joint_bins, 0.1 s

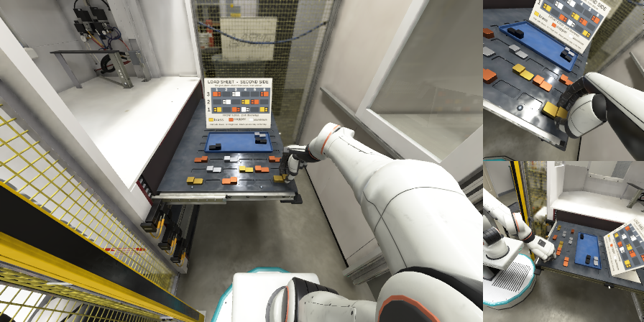R joints 16 -16 128 11 47 -40, 498 -34 51, -7 13 -99, 100 2 -7, 23, tips 21 44 176, 33 89 178, 9 89 177, -15 61 79, -31 59 72. Torso joints 277. Base. Head 0 42. Camera 24 156 562, 74 0 -67, 0 -100 0

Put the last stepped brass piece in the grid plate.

128 129 128 127 128 129 16 128 128 128 128 128 128 128 128 128 128 128 128 128 128 128 128 128 128 128 128 128
